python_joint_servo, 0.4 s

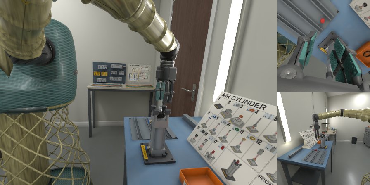R joints 116 57 62 112 101 80 27, 684 -301 222, -1 0 -100, 40 -92 0, 42. Torso joints 716. Base. Camera 471 -862 376, 16 96 -22, 99 -15 6
arm.servo_j([2.022, 0.996, 1.082, 1.949, 1.765, 1.400, 0.467])
arm.gripper.move(0.042)
torso.move(0.716)
base.move(0.000, 0.000, 0.000)

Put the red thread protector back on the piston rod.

arm.servo_j([1.898, 0.924, 1.054, 1.905, 1.682, 1.276, 0.504])
